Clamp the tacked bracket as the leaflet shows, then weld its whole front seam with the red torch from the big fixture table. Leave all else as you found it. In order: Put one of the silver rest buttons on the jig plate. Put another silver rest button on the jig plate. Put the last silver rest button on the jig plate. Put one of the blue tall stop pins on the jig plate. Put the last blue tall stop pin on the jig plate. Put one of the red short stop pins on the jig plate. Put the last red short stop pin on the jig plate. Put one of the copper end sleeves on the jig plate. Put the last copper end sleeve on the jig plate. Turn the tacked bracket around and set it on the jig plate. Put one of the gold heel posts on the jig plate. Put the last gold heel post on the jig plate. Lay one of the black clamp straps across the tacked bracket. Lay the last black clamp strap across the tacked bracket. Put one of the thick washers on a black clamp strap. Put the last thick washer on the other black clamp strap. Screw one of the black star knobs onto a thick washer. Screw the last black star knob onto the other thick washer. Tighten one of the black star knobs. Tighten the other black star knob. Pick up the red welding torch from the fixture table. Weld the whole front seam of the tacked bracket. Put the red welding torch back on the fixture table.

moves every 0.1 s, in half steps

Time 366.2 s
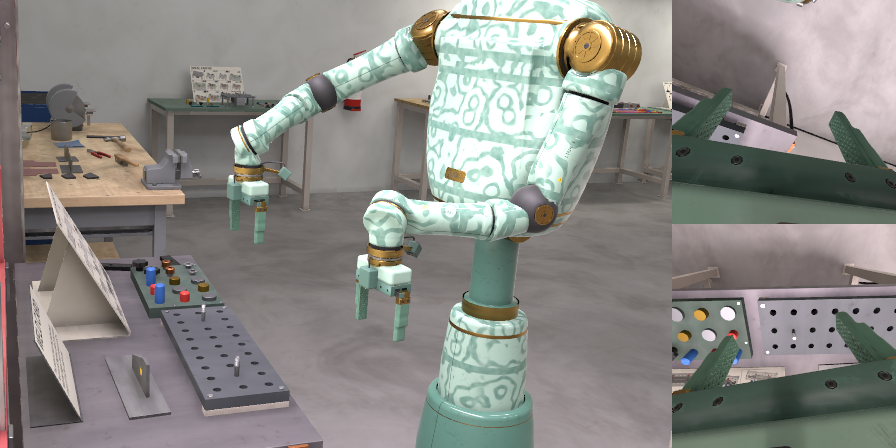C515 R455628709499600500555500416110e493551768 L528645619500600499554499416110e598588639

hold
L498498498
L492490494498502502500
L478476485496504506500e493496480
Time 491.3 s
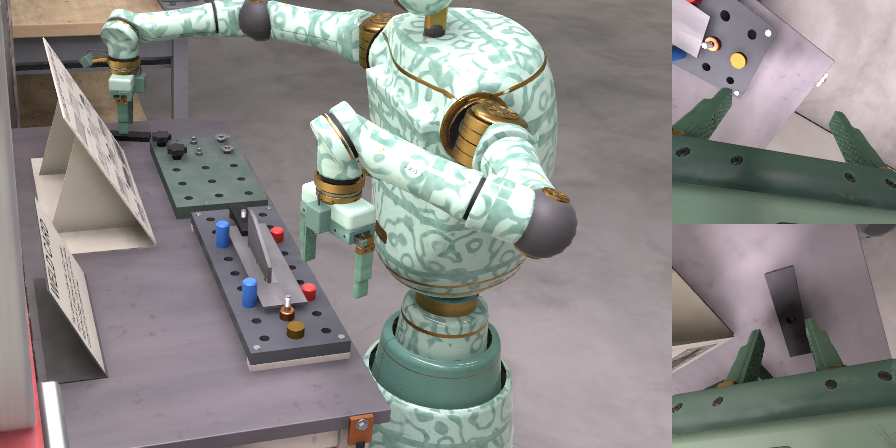C528 R402740789500600499499501600047e475676796 L514701574500600500561500421110e581666558

R487510515
hold
hold
hold
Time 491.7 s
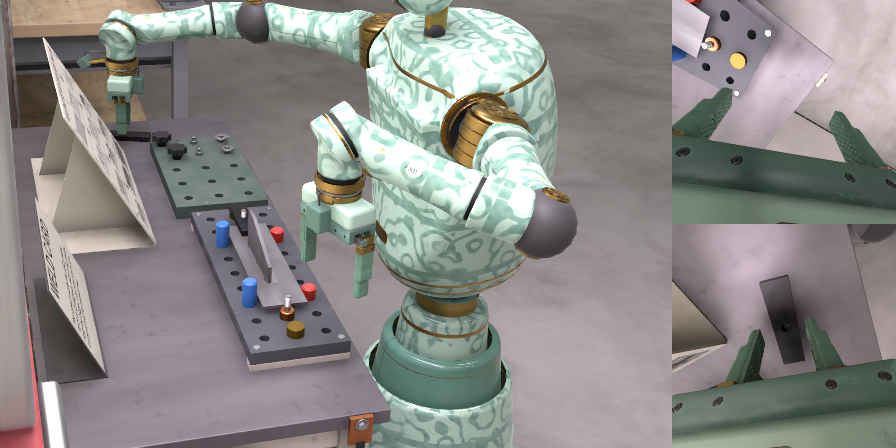C528 R401741790499600500497500600047e473677794 L514701574500600500561500421110e581666558

R500498500
R500500500
R502508500
R502518502
R502526502
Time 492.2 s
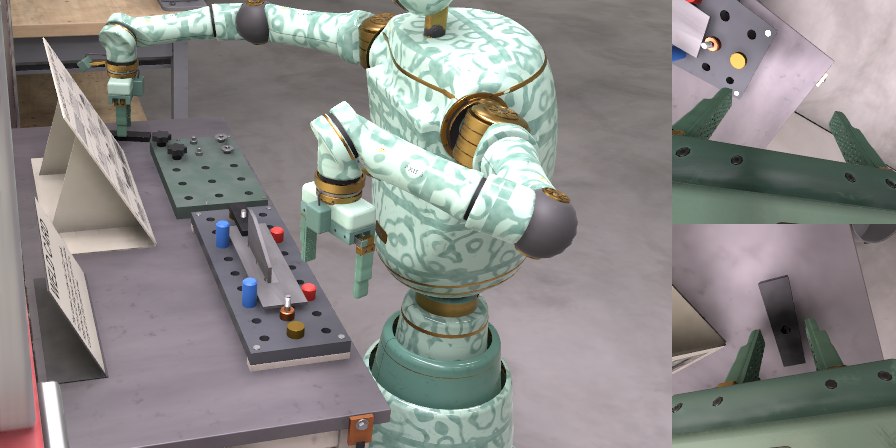C528 R401743790499600500497500600047e473677794 L514701574500600500561500421110e581666558

R502526500
R500516500
R500504502500500502460
R502500500498500502460
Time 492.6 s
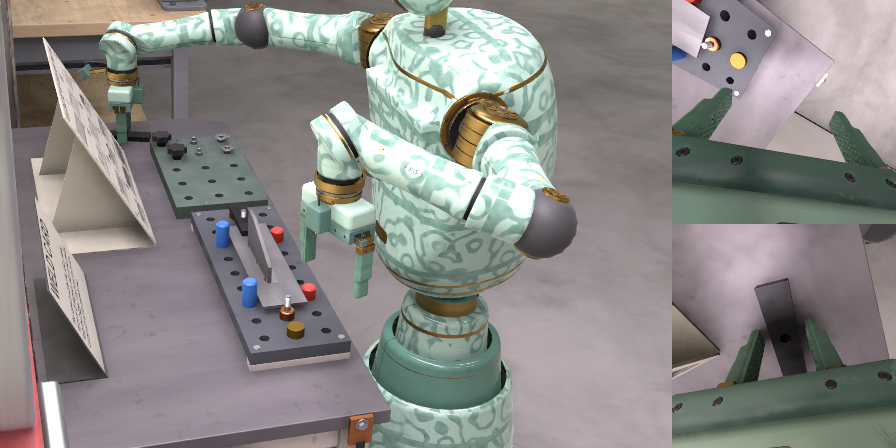C528 R401746790499600500497500600039e473679793 L514701574500600500561500421110e581666558

R502498502500500500461
hold
R500496500500500500500
R500484500
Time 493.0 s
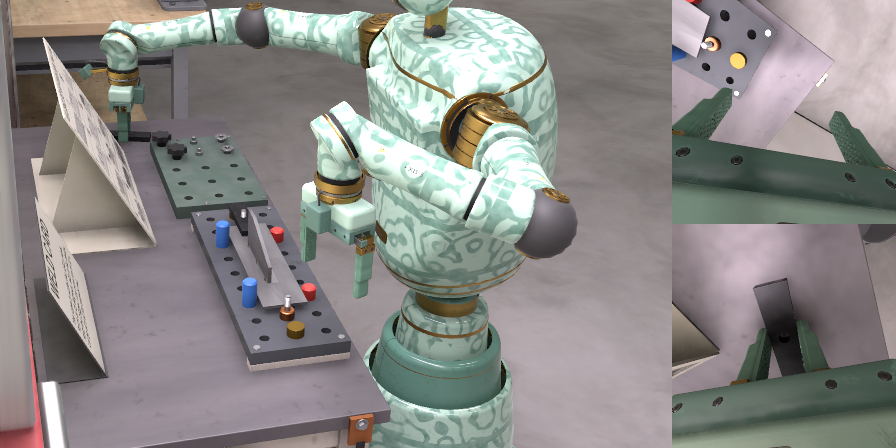C528 R401746790499600500497500600030e474679793 L514701574500600500561500421110e581666558

R504464496500502500500
R518438474500508500500
R534422449500516500500
R548426425500524500500
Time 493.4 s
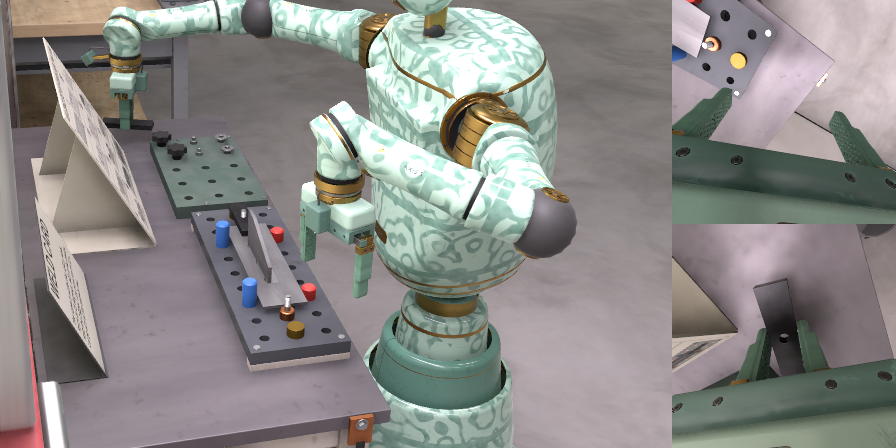C528 R404735785498600500503500600030e477674798 L514701574500600500561500421110e581666558

R556438411500528498500
R561458400500528498500
R565472396498528498500
R569478393498528498500
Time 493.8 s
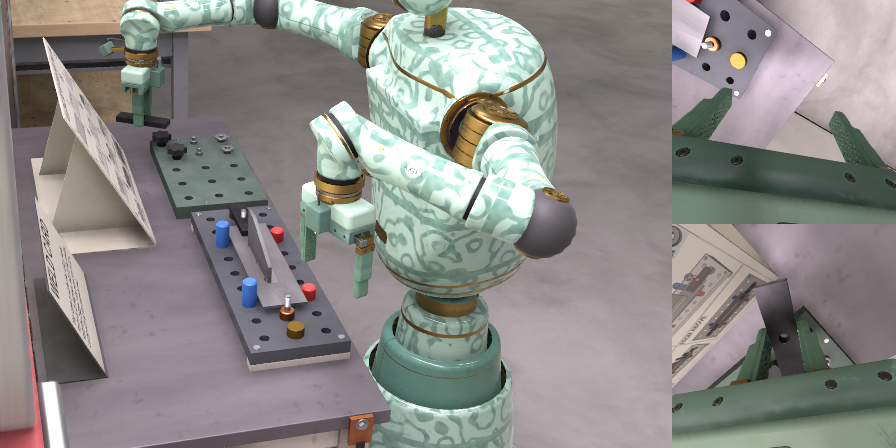C528 R417726764498600501524500597030e480671802 L514701574500600500561500421110e581666558

R567478394500528498500
R567478394500528498500
R569478391500528498500
R569478391500528498500e473494462
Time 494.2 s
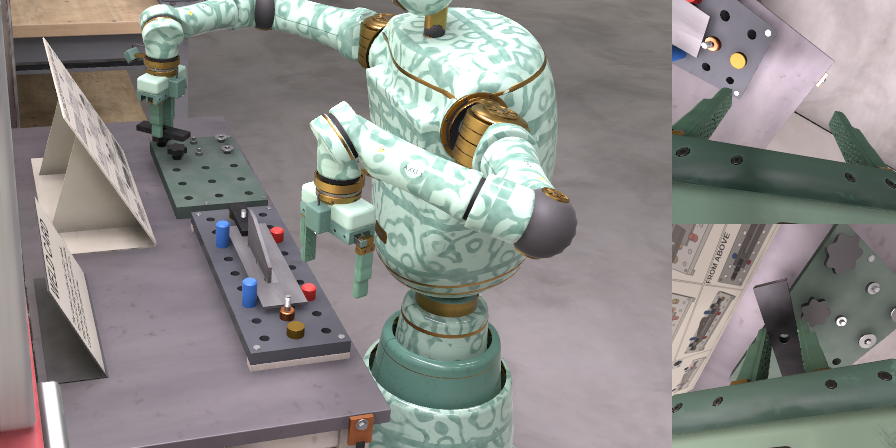C528 R431722742499600501543500590030e476671798 L514701574500600500561500421110e581666558

R567478392500528498500e468494453
R567478394500528500500e465498443
R567480394498528500500e464502435
R569478391498528498500
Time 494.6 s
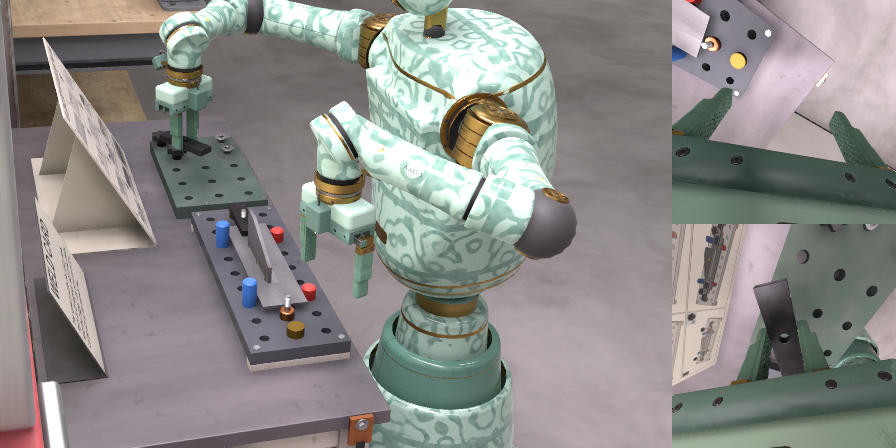C528 R444718719499600501561500579030e469670787 L514701574500600500561500421110e581667558

R567478394500528498500
R569478391500528500500
R569480393500528500500
R567480394498528500500
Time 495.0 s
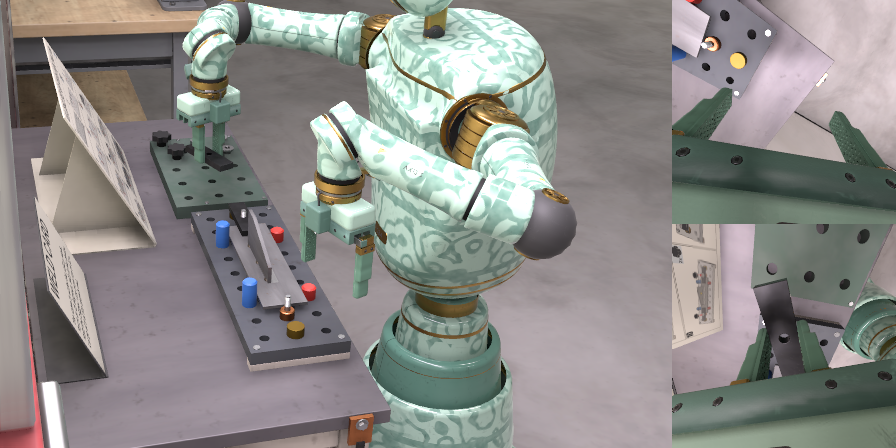C528 R458714696499600501576500564030e462670767 L514701574500600500561500421110e581667558

R567478394498528500500
R567478394498528500500
R567480394500528500500
R567484392498528500500
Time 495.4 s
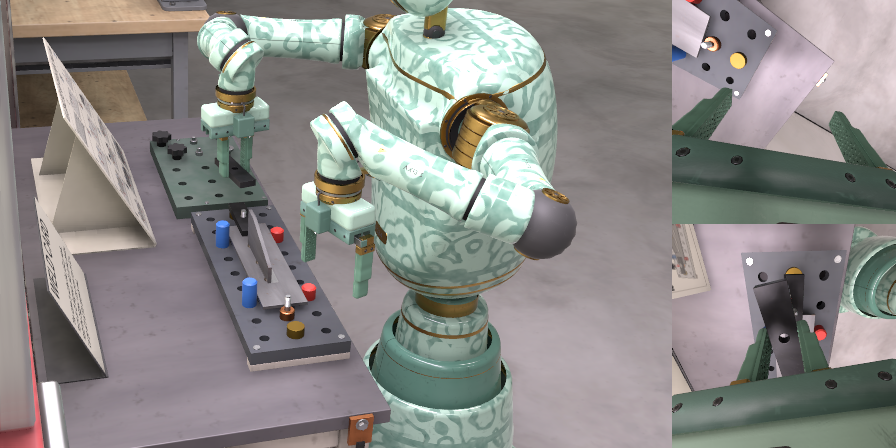C528 R472710673499600501588500547030e461670743 L514701574500600500561500421110e581667558

R565486396498528500500
R554490413498522500500
R542492434498516500500
R523496466498510500500
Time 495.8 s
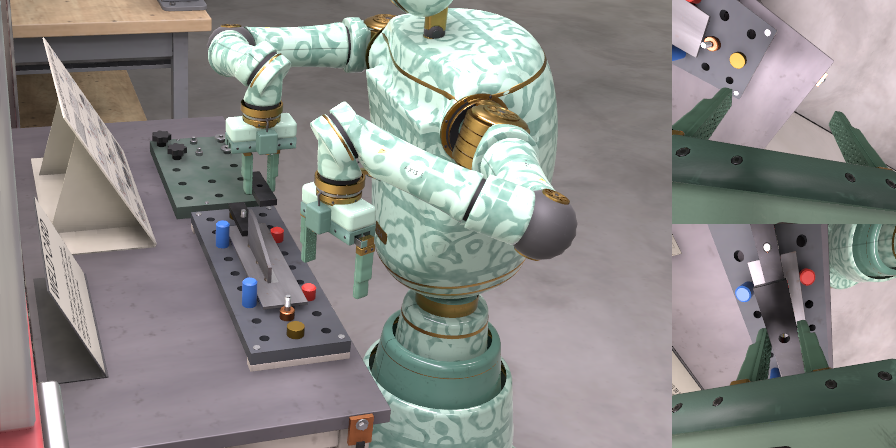C528 R484708655499600501595500532030e466669723 L514701574500600500561500421110e581667558

R509498489
hold
hold
R500496500
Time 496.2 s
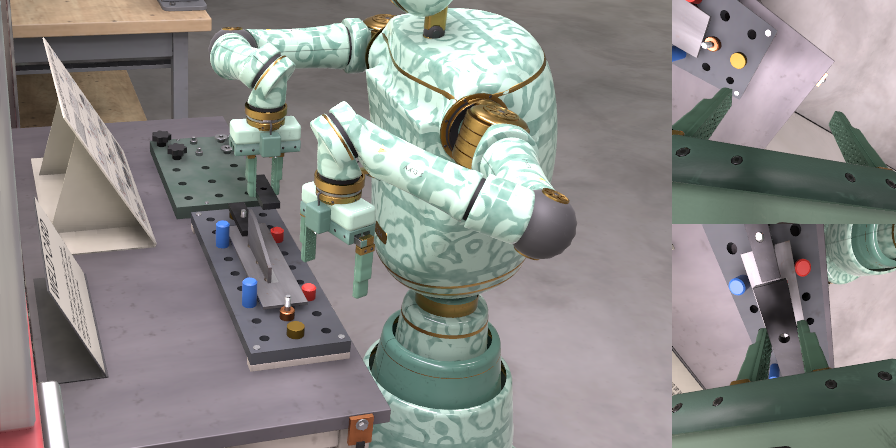C528 R485708653499600500595501530030e466670721 L514701574500600500561500421110e581667558

B500505500
B500513500
B500523500
B501532500
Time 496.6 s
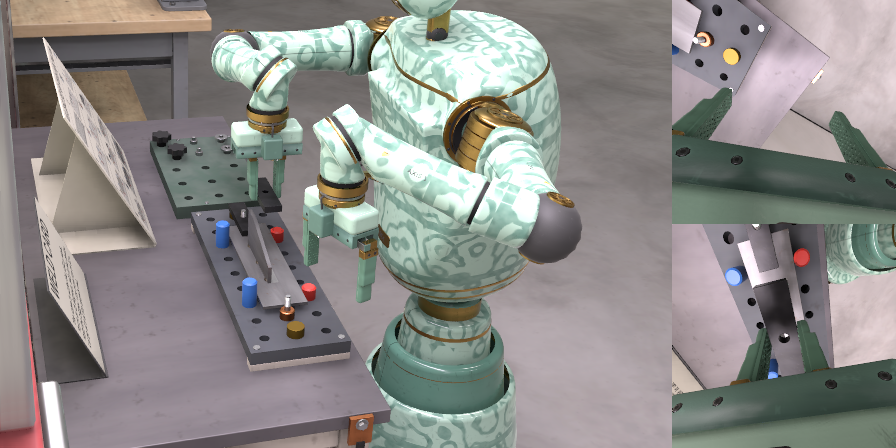C528 R486708648500600500595500530030e468670716 L516701570500600499561499421110e583667553

B501539500
B501545499
B501548499
B501550500
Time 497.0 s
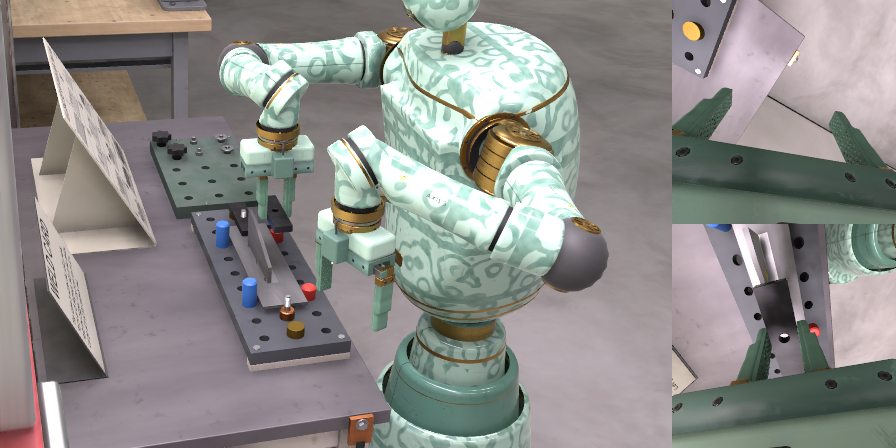C528 R491708631499600500595500530030e473670699 L521701552500600500561500421110e587667535

B500549500
B500547500
B501541500
B501535500
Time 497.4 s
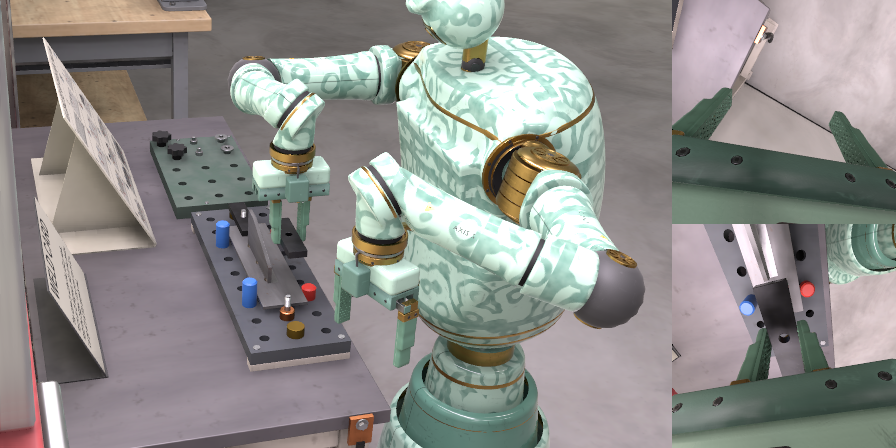C528 R497708612499600500595501530030e479670680 L527701533500600500561500421110e593667516

B500526500
B500517500
B500508500
hold
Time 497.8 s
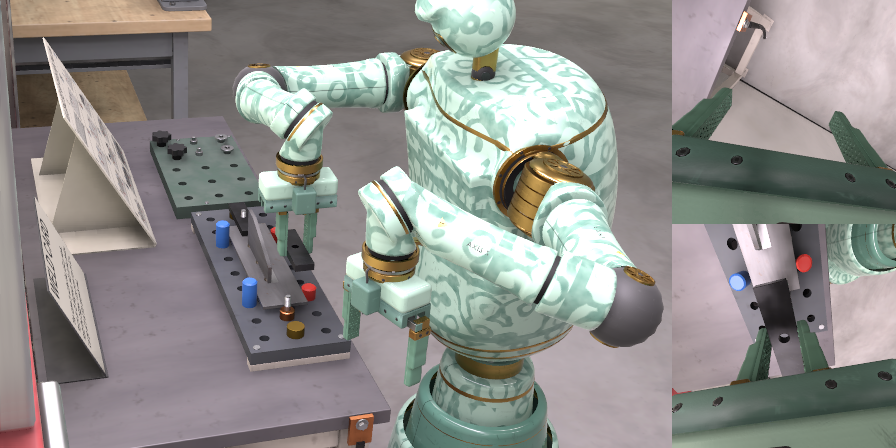C528 R500708604499600500595501530030e481670672 L529701525500600500561500421110e596667509

hold
hold
hold
hold
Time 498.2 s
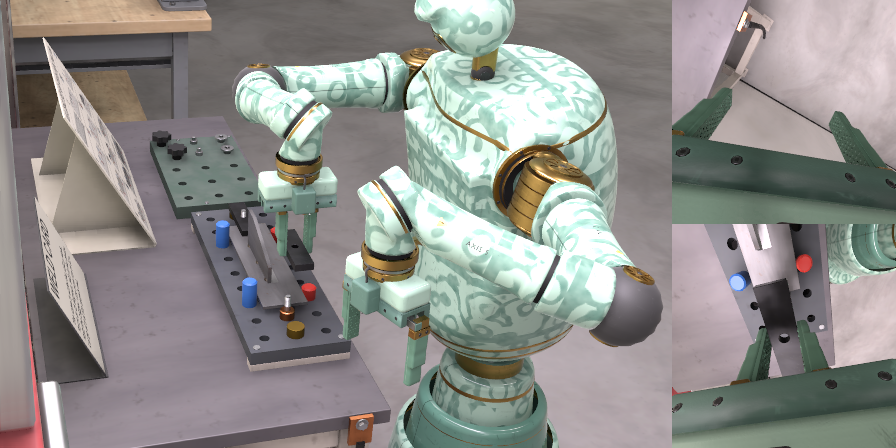C528 R499708604499600500595500530030e481670672 L529701525500600500561500421110e596667508

hold
R500514502
R498534500
R494556501498500500500
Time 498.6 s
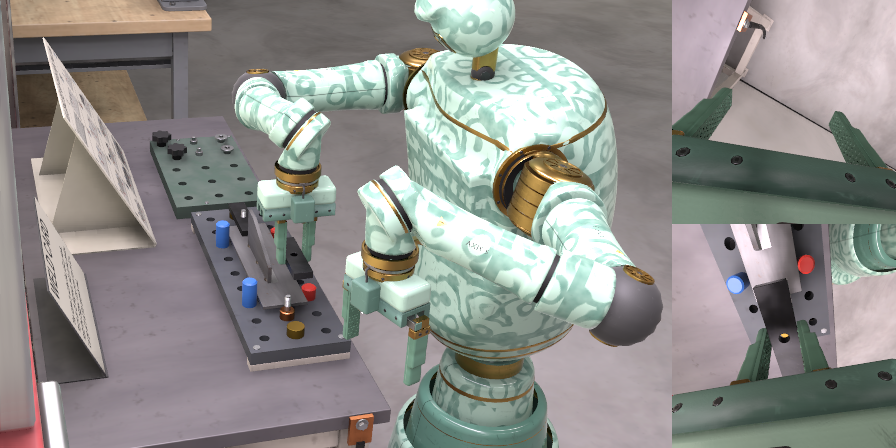C528 R499713604499600500595501530030e481672673 L529701525500600500561500421110e596667509

R494566501
R496560500
R498544500
R500520502
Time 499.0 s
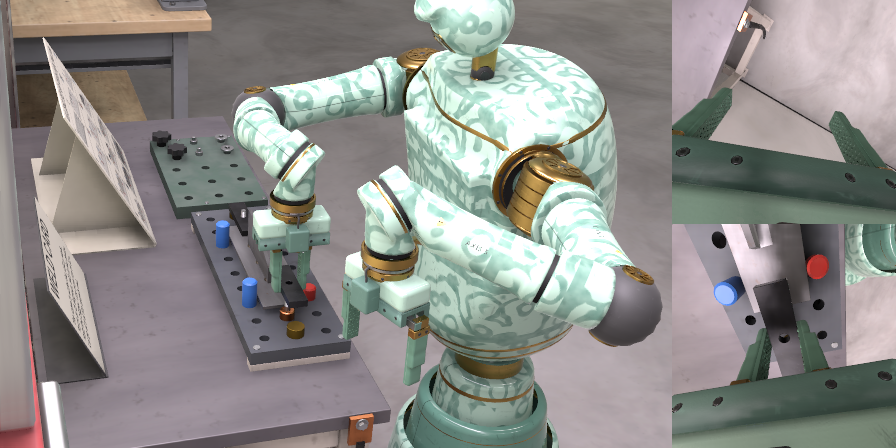C528 R498725604500600499595501530030e481681674 L529701525500600500561500421110e596667509

R500504502
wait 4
R502498500
hold
hold
hold
R500504502500498502500
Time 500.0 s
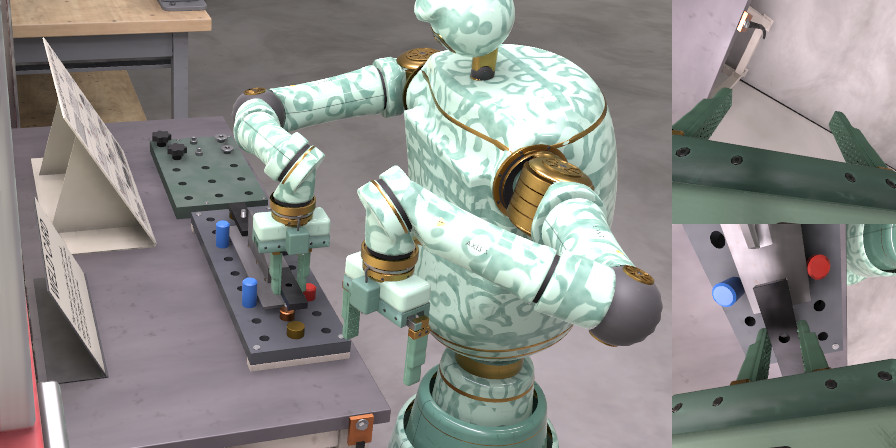C528 R498726604499600499595501530030e481681674 L529701525500600500561500421110e596667509

R500510504502498502500
R500514504
R502518502
R502528500
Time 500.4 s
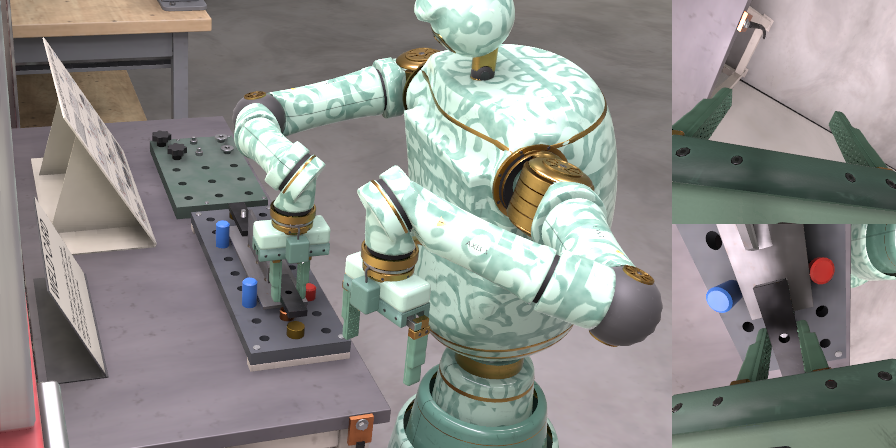C528 R498730604499600500595501531030e481683674 L529701525500600500561500421110e596667509

R500534500
R500524500
hold
hold
R502502502500500500514
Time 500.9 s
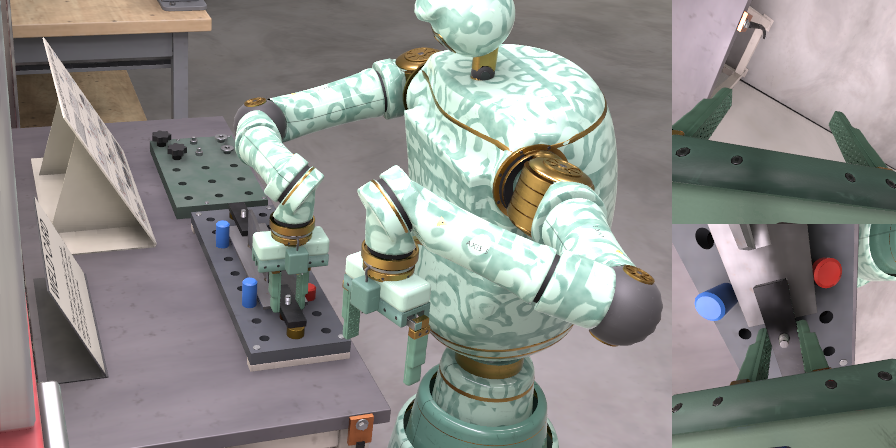C528 R498734604499600500595501531030e482686675 L529701525500600500561500421110e596667509

hold
hold
hold
R498484502
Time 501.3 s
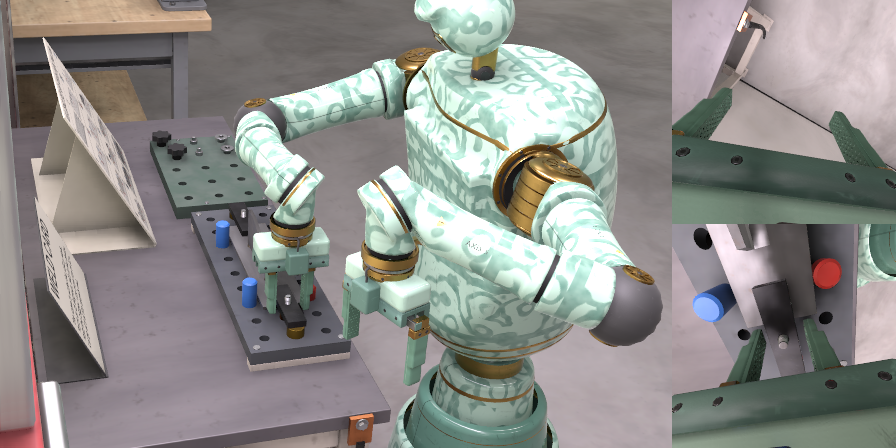C528 R498734604499600500595501531044e482687675 L529701525500600500561500421110e596667509

R499458506
R493442531
R482444572500500500497
R475454603
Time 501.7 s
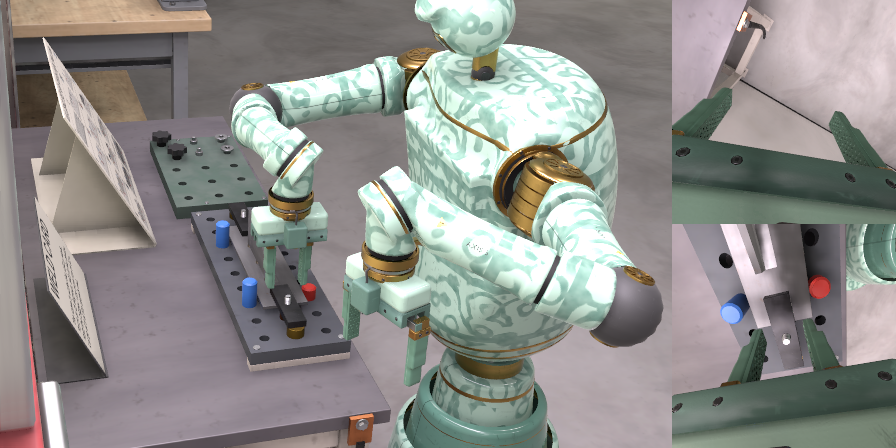C528 R496724612498600500595502531041e478680682 L529701525500600500561500421110e596667509

R472462617
R473464619
R473464619
R473468619
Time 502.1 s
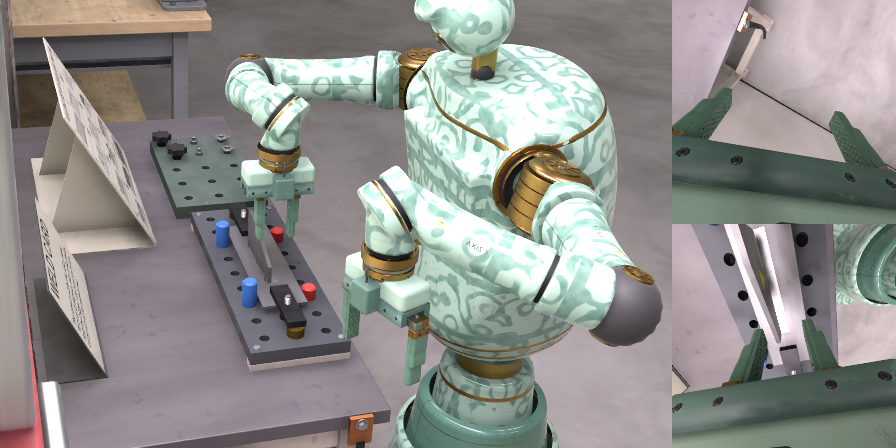C528 R490717636498600499595502531041e475676706 L529701525500600500561500421110e596667509

R471478621
R471490623
R473502623
R471512623
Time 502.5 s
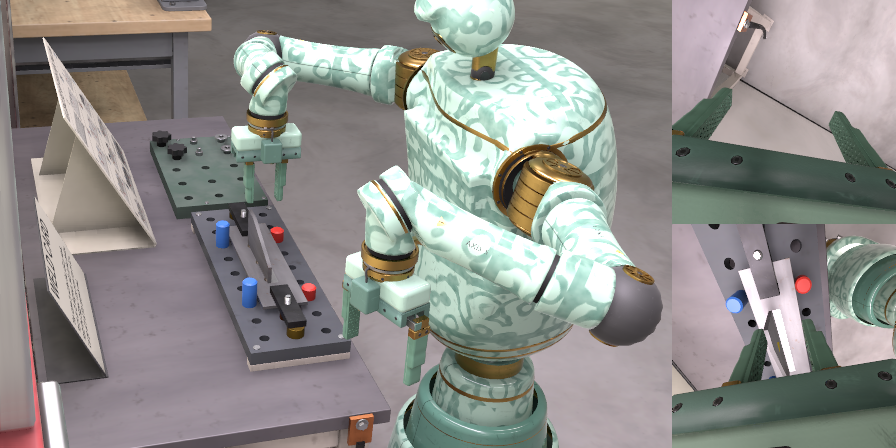C528 R484714662498600499595502531041e482673733 L529701525500600500561500421110e596667509

R473520621
R473524621
R473524621
R473524621500500500500
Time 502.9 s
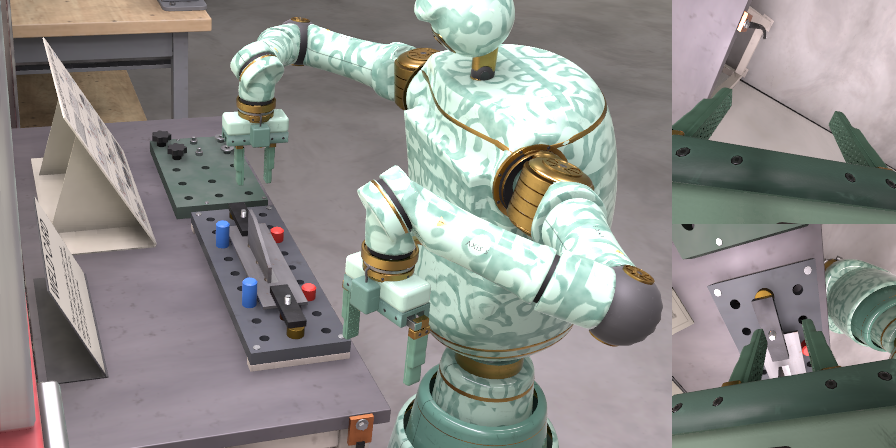C528 R478719687499600500595501531041e498674757 L529701525500600500561500421110e596667509

R473524619
R471524621
R471524619
R471526621
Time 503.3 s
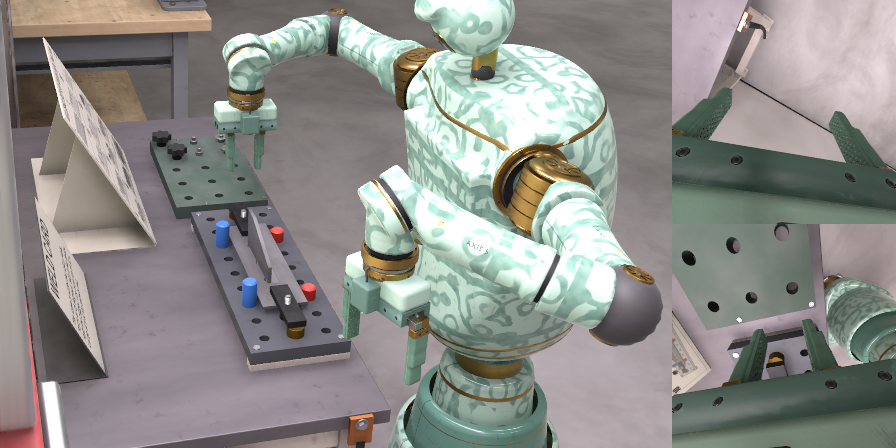C528 R472724713499600499595501531041e517673771 L529701525500600500561500421110e596667509

R473526619
R473524621
R471524621500502500500
R471524621
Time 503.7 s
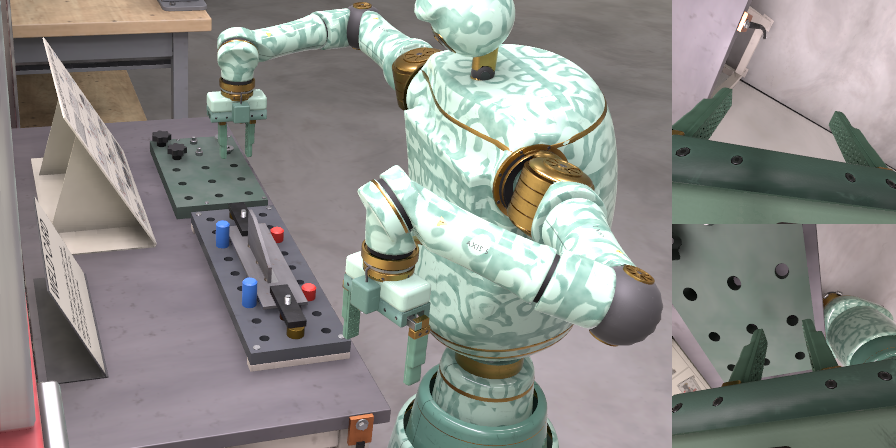C528 R466729738499600499595501530041e529670776 L529701525500600500561500421110e596667509

R471524619
R473522607
R480518586
R487512557
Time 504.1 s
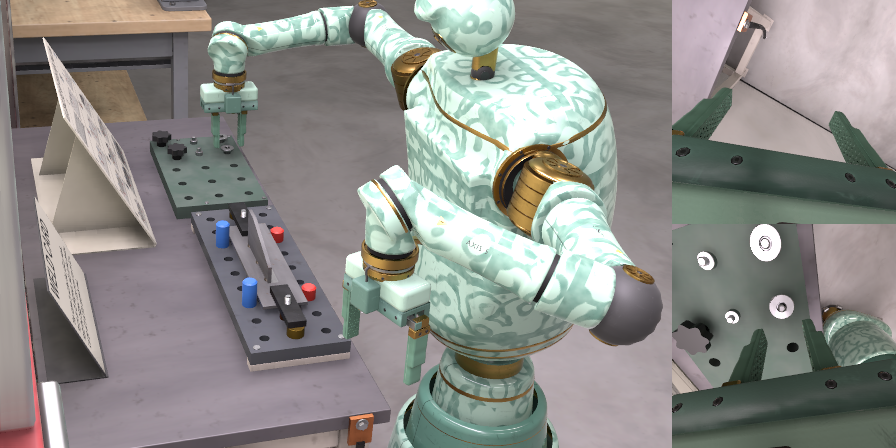C528 R460734761499600499595501530041e531670777 L529701525500600500561500421110e596667509

R494506527
hold
hold
hold
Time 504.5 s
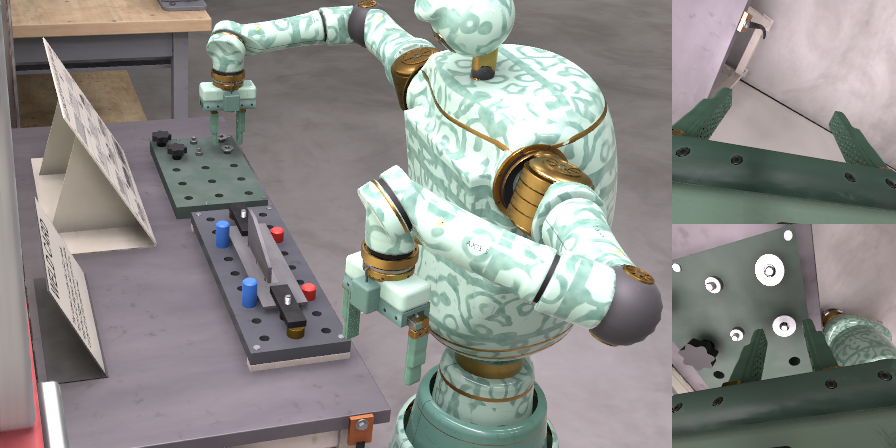C528 R460735764499600499595501530041e531670777 L529701525500600500561500421110e596667509

hold
hold
R498498498
hold
R500500500
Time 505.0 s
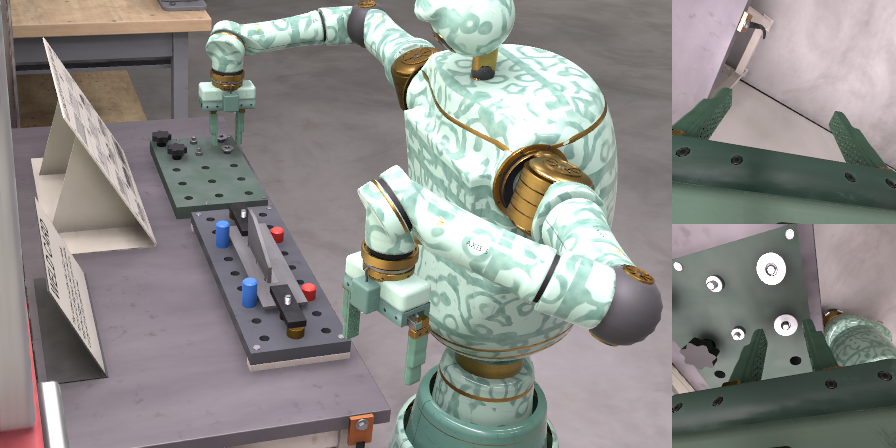C528 R459735764499600499595501530041e531670777 L529701525500600500561500421110e596667509

hold
hold
R502506504502500500500
R503514506502498500500
